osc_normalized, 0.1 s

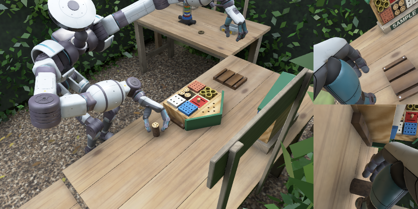R 778 -217 37, 43 -73 -53, 86 51 -1, 50, tips 22 23 153, 30 92 154, 6 93 155. L 941 471 244, 0 0 -100, -95 30 0, 51, tips 21 -23 153, 30 -94 155, 6 -94 154. Camera 1230 -882 940, -40 62 -68, 87 49 -7

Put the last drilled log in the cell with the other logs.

[-0.028, 0.043, 0.040, 0.000, 0.000, 0.000, 0.19, -0.001, 0.009, 0.006, 0.000, 0.000, 0.000, 0.000, 0.000, 0.000, 0.000, 0.000, 0.000, 0.000, 0.000, 0.000, 0.15, 0.000, 0.000, 0.000, 0.000, 0.000, 0.000, 0.000, 0.000, 0.000]
